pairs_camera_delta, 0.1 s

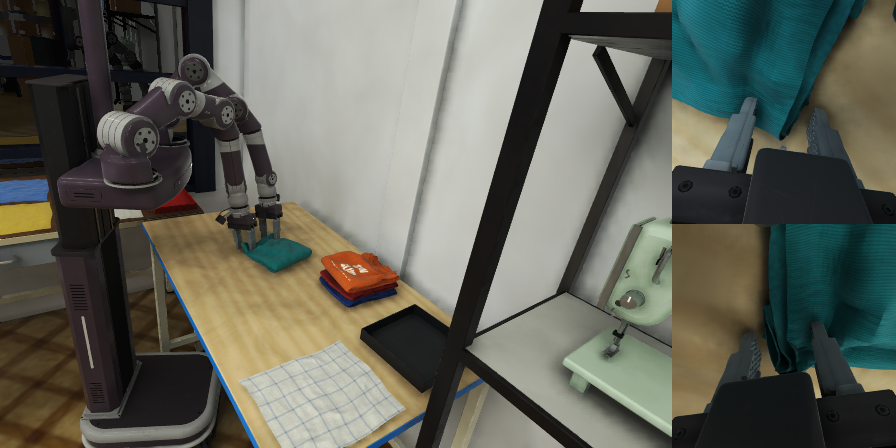R -327 80 1423, 7 93 35, 91 8 -41, 49. L -255 44 1521, 3 96 28, -91 -9 40, 49. Base. Camera 711, 11 -91 -41

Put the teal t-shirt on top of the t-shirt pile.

R: position x=+0 y=+3 z=+1 rotation rx=-0.1 ry=+0.0 rz=+0.0 grip=+1 | L: position x=+0 y=+2 z=+1 rotation rx=-0.1 ry=+0.0 rz=+0.0 | base forward=+0 left=+0 turn_left=+0.0
